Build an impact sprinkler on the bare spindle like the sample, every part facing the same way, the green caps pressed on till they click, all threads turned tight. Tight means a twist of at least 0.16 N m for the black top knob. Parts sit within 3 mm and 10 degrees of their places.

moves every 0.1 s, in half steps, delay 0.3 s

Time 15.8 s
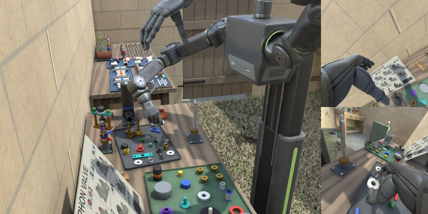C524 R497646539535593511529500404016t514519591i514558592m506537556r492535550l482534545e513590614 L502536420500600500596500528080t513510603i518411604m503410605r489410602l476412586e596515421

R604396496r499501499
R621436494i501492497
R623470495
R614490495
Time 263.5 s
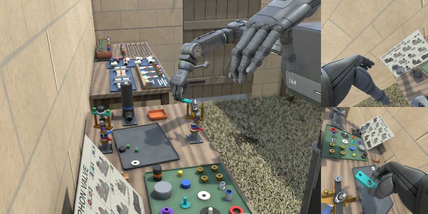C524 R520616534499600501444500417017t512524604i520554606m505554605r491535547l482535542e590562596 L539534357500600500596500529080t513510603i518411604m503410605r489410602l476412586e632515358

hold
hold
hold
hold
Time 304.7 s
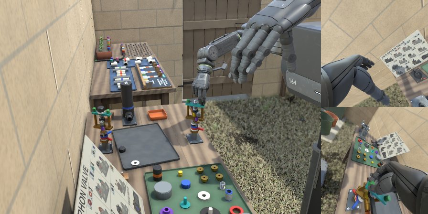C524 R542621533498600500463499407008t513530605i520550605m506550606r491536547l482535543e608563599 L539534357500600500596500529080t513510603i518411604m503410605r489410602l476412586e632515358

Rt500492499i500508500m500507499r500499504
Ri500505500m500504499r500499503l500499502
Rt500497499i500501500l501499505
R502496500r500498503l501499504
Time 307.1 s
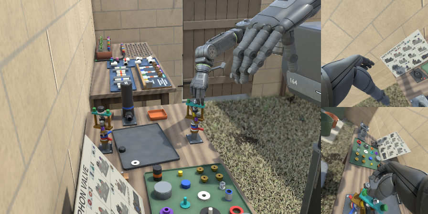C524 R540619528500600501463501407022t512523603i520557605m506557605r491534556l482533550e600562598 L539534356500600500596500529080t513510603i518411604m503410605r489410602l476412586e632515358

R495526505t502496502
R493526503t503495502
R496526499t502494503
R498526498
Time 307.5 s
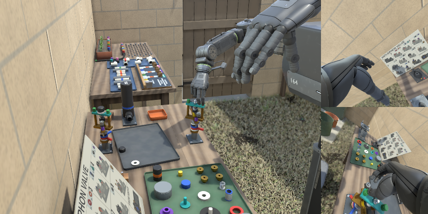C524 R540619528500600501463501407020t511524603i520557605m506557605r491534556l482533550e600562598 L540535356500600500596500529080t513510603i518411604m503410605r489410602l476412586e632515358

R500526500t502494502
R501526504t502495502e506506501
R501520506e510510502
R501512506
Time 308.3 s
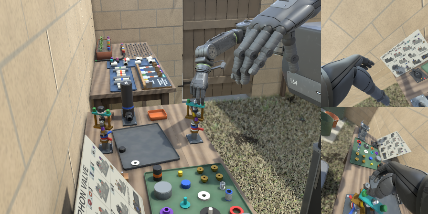C524 R540619528500600502463502407023t512521606i520557605m506557605r491534556l482533550e600562598 L539535356500600500596500529080t513510603i518411604m503410605r489410602l476412586e632515358

R507490517t500498499
R516492527t499502499
R517502529t498503499
R516510525t499503499
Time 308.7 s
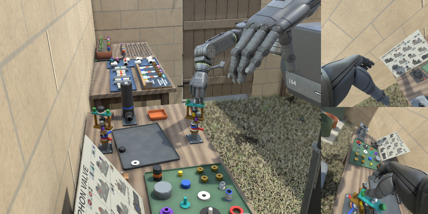C524 R539618529501600500463500407027t514518606i520557605m506557605r491534556l482533550e602563598 L538534357500600500596500529080t513510603i518411604m503410605r489410602l476412586e632515359

R509522518
R505526509t500501500
R504522503
hold
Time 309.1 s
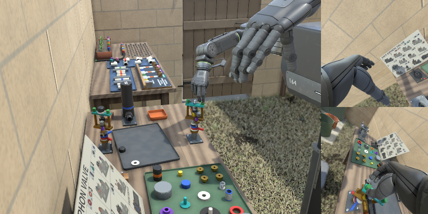C524 R541618533500600500463500407024t513521605i520557605m506557605r491534556l482533550e606563599 L539534357500600500596500529080t513510603i518411604m503410605r489410602l476412586e632515358

hold
hold
hold
hold
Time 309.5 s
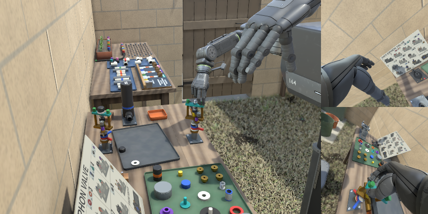C524 R542622533500600500463500407023t513521605i520557605m506557605r491534556l482533550e606563599 L539534357500600500596500529080t513510603i518411604m503410605r489410602l476412586e632515358

Rt500505500i500495500m500495500
hold
Rt500505500i500495500m500495500
Rt500505500i500495500m500495500
Rt499505500i500495500m500495500
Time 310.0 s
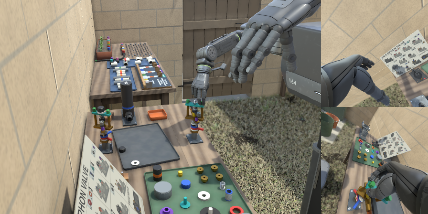C524 R542622533500600500463500407021t513522605i520556605m506556605r491534556l482533550e606563599 L539534357500600500596500529080t513510603i518411604m503410605r489410602l476412586e632515358

Rt499505500i500494500m500495500
Rt500500499i500494500m499500500
Rt500502499i500496500m500498499
Rt501508498i499498499m500496498r500500499l501500499
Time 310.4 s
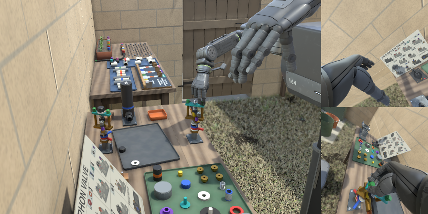C524 R542622533500600500463500407009t513528605i520550606m506550606r491534556l482533550e606563599 L539534357500600500596500529080t513510603i518411604m503410605r489410602l476412586e632515358

Rr500500498l501501498
R502498502r500500497
R502496500l500500498
R502492500t500506499r500500498l500500498
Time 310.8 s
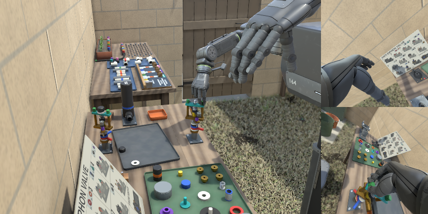C524 R542622533500600500463500407007t513529605i521547606m506549606r491533555l482533550e606563599 L539534357500600500596500529080t513510603i518411604m503410605r489410602l476412586e632515358

R502488500t500505498r500501498
R502488500
hold
Rt501507498i499497499m499495498
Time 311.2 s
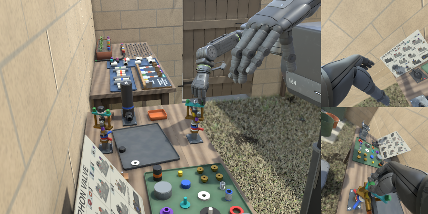C524 R542621534500600500463500407007t513529605i520548606m506550606r492533553l482533547e607563599 L539534357500600500596500529080t513510603i518411604m503410605r489410602l476412586e632515358

Rr500501499l500500499
Rl500501499
hold
Rr500500499
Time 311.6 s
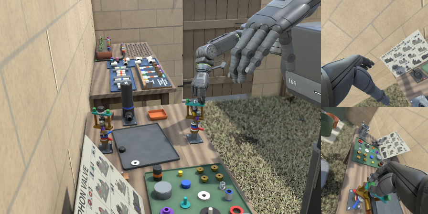C524 R541620534500600500463500407007t512529605i520547606m506550606r492534551l482533546e607563599 L539534357500600500596500529080t513510603i518411604m503410605r489410602l476412586e632515358

R502502498
R502506498
hold
R504504501
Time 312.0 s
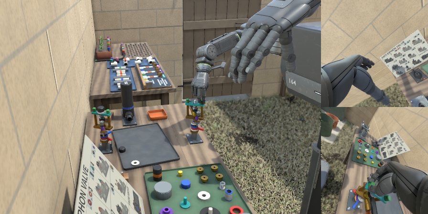C524 R541620534500600500463500407007t512529605i520547606m505550606r492535550l482534545e607563599 L539534357500600500596500529080t513510603i518411604m503410605r489410602l476412586e632515358

Rt500506499
Rt500505499
R502500500
Rr500500501
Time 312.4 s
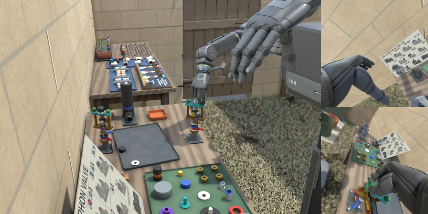C524 R541621534500600500463500407006t513529605i520547606m505549606r492535550l482534545e606563599 L539534357500600500596500529080t513510603i518411604m503410605r489410602l476412586e632515358

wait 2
Rt500503499i500499499m500498499
Rt500501500i500500501m500500501r500500499
Rt500499500i500501500m500501500
Rt500498500i500502500m500502500
Rt500497500i500502499m500502499
Rt500497500i500503500m500503500
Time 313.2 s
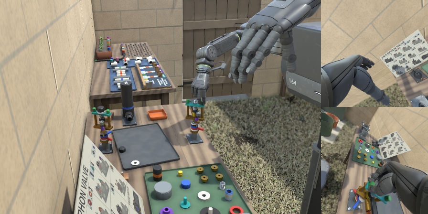C524 R542621533500600500463500407007t512529605i520548606m505550606r492535551l482534545e606563599 L539535357500600500596500529080t513510603i518411604m503410605r489410602l476412586e632515358

Rt500493500i500509500m500507500r500500502l500500501
Rt500495500m500506500r500500503l500499502
Ri500505499m500503499l500499503
hold
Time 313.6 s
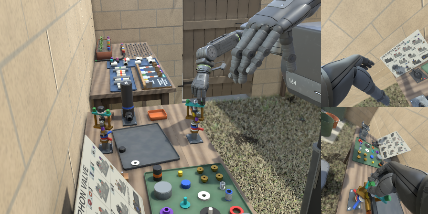C524 R541622534500600500463500407013t512526605i520550606m505552606r492535550l482534545e606563599 L539535357500600500596500529080t513510603i518411604m503410605r489410602l476412586e632515358

Rr500500502l501499502
Rl500500501
R502496500l500500501
R502490500r500499501l500500501
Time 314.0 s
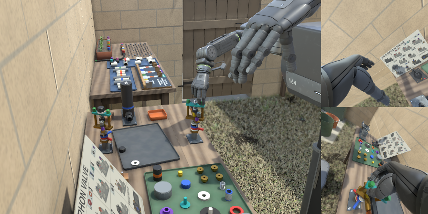C524 R541622534500600500463500407023t512521605i520557605m505557605r492535554l482533549e606563599 L539534357500600500596500529080t513510603i518411604m503410605r489410602l476412586e632515358

R502484500
R502478500
R502478498
hold
hold
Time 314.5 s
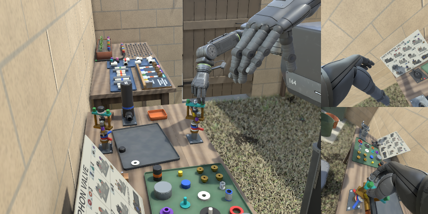C524 R541620534500600500463500407024t512521605i520557605m505557605r492534555l482533550e607563599 L539534357500600500596500529080t513510603i518411604m503410605r489410602l476412586e632515358

hold
R502498500
hold
Ri500500501
Rt500497500i499505502m500497498
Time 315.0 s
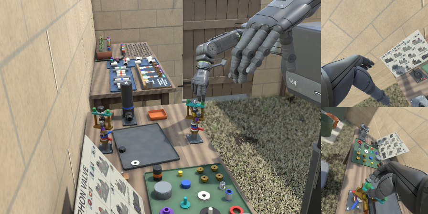C524 R541618533500600500463500407024t512521605i520557605m505557605r492534555l482533550e607563599 L539535357500600500596500529080t513510603i518411604m503410605r489410602l476412586e632515358

Rt500488501i497515502m499486488
Rt500477500i496525500m499480474
Rt501473498i496525497m500485465
Rt501479497i495517496m501493471
Rm501498486
Rm501499495
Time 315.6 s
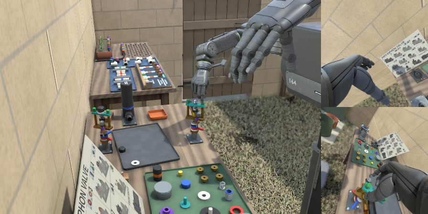C524 R541618533500600500463500407040t512506606i517578607m504539586r492534555l482533550e607563599 L539534357500600500596500529080t513510603i518411604m503410605r489410602l476412586e632515358

Rm500500497
hold
Rt500502500i500499500
R493494495500504500500t500509500i500494499
R476488484500508500500t500513495i500489491
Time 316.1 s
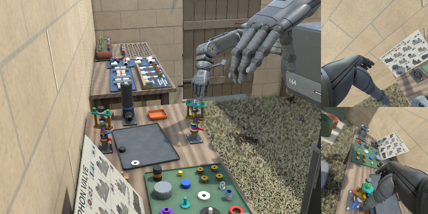C524 R541618534500600500463500407059t513489603i513586605m505536563r492534555l482533550e607563599 L539534357500600500596500529080t513510603i518411604m503410605r489410602l476412586e632515358

R452480470500516500500t500516489i500490490
R432474456500522502500t500513488i500491487
R416470447500526502500t500506496i500498499
R409466442500528502500t500502500i500496499m500500498r500500499l501500499
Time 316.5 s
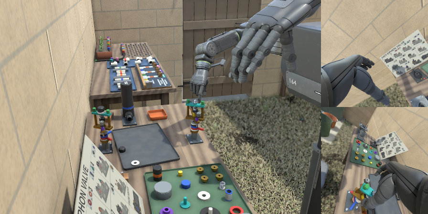C524 R539617532500600500460500408042t513501601i513575601m505536562r492534555l482533550e606563599 L539534357500600500596500529080t513510603i518411604m503410605r489410602l476412586e632515358

R410466444500528502500t500502498i500497498m500501500r500500501l501500500
R420468448500528502500t500500499i500499499r499500500
R434472456500524502500t500501499i500500501m500500498r500500498l500500498
R447476465500518502500t500500498i500501498m500500501r500500501l500500501
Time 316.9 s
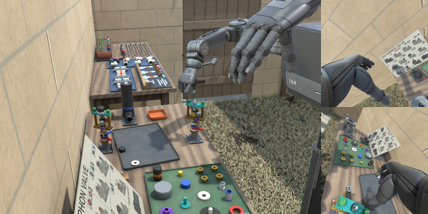C524 R526612524501600500448500415031t513510594i513569595m505536561r492534555l482533550e592560596 L539535357500600500596500529080t513510603i518411604m503410605r489410602l476412586e632515358

R464482475500512502500t500500499i500501499m500500501r500500501l500500501
R480490486t499502500i500499499m500500499r500500499l500500499
Rt499503499i500497498m500500497
R500498498500502500500t500502499i500501500m500500501r500500501l500500501
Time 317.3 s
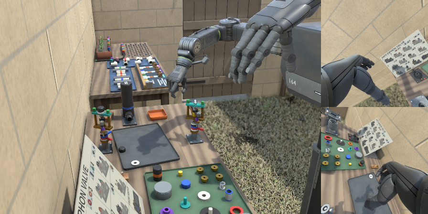C524 R515608517500600500438500422029t513511592i513568593m505537562r492534555l482533549e579558592 L539535356500600500596500529080t513510603i518411604m503410605r489410602l476412586e632515358

R502498500t500503498i500499499m500500501r500500501l500500501
Rt500498500m500500502r500500502
Rt500498500i500499499 B501500500
B509499500
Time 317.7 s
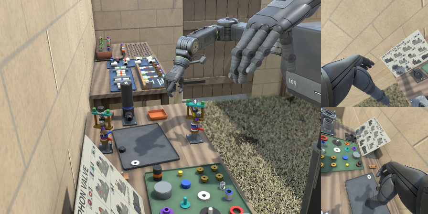C524 R513607516500600500436500423027t513513591i513568592m505537561r492534555l482533549e576558590 L539534357500600500596500529080t513510603i518411604m503410605r489410602l476412586e632515358

B522498501
B532497501
B534496501
B527497501
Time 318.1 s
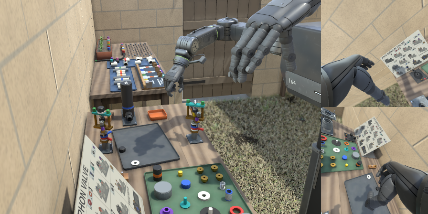C524 R511607516500600500436500423028t513512591i513567592m505537562r492534556l482533550e575558590 L538534356500600500596500529080t513510603i518411604m503410605r489410602l476412586e631515358

B514499501
hold
hold
hold
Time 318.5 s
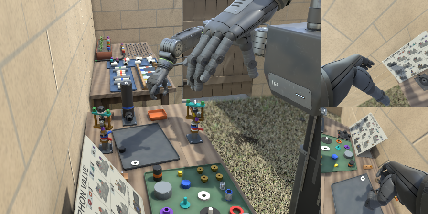C524 R495608512501600500436501423028t513512591i513567591m505537562r492534556l482533550e561558587 L521536353501600500596499529080t513510603i518411604m503410605r489410602l476412586e618515356

hold
hold
hold
hold
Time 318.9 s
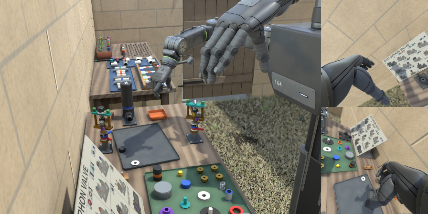C524 R500606513500600500436499423028t513512591i513567591m505537562r492534556l482533550e562558587 L527533354499600500596501529080t513510603i518411604m503410605r489410602l476412586e619515355

hold
hold
hold
hold
